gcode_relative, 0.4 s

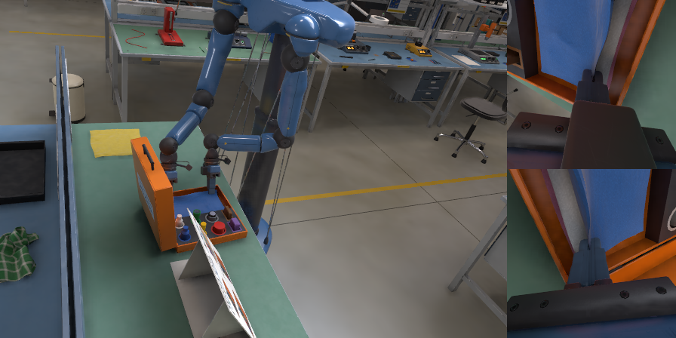R 523 81 845, 18 40 -90, 24 87 43, 3. L 334 133 844, 18 40 -90, -24 -87 -43, 2. Base. Camera 1316 1179 1978, -63 -54 -56, -73 66 18

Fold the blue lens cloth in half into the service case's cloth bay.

T1 G91 G1 X-0.6 Y-1.5 Z-0.5 A0.1 B-0.2 C0.0 S2.1
T2 G91 G1 X-0.3 Y-0.9 Z-0.3 A0.2 B0.0 C0.0 S1.7
